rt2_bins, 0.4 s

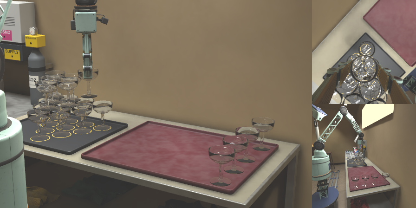R 729 64 1030, 0 -1 -100, -86 -51 1, 81. Base. Camera -1003 -1030 1459, 88 40 -27, 42 -91 1

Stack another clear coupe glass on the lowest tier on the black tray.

0 128 128 128 128 128 128 151 128 128 128
